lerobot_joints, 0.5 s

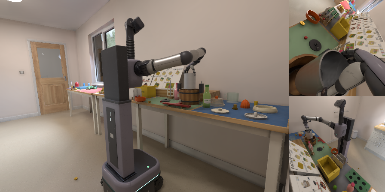R joints 117 70 76 82 -48 -87 -65, 472 -283 995, 0 0 -100, 17 99 0, 81, tips 13 -10 102, 18 96 99, 3 96 102, -11 92 101. Torso joints 682. Base. Camera -633 -916 998, 66 74 -15, 74 -67 -3
{"j1.pos": 117.2, "j2.pos": 69.6, "j3.pos": 75.6, "j4.pos": 82.0, "j5.pos": -48.2, "j6.pos": -87.4, "j7.pos": -65.1, "grip.pos": 100, "thumb_x.pos": 13.0, "thumb_y.pos": -10.4, "thumb_z.pos": 102.5, "index_x.pos": 17.9, "index_y.pos": 95.9, "index_z.pos": 99.2, "middle_x.pos": 3.4, "middle_y.pos": 95.7, "middle_z.pos": 101.9, "ring_x.pos": -10.8, "ring_y.pos": 92.2, "ring_z.pos": 100.9, "t1.pos": 682.2, "forward.pos": 0.0, "left.pos": 0.0, "turn_left.pos": 0.0}

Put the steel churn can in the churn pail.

{"j1.pos": 110.6, "j2.pos": 72.7, "j3.pos": 71.1, "j4.pos": 86.5, "j5.pos": -48.8, "j6.pos": -77.5, "j7.pos": -71.1, "grip.pos": 97, "thumb_x.pos": 11.7, "thumb_y.pos": 19.6, "thumb_z.pos": 104.5, "index_x.pos": 15.2, "index_y.pos": 78.9, "index_z.pos": 104.2, "middle_x.pos": 4.0, "middle_y.pos": 80.3, "middle_z.pos": 104.4, "ring_x.pos": -8.8, "ring_y.pos": 81.2, "ring_z.pos": 103.5, "t1.pos": 682.3, "forward.pos": -0.1, "left.pos": -0.1, "turn_left.pos": 0.0}
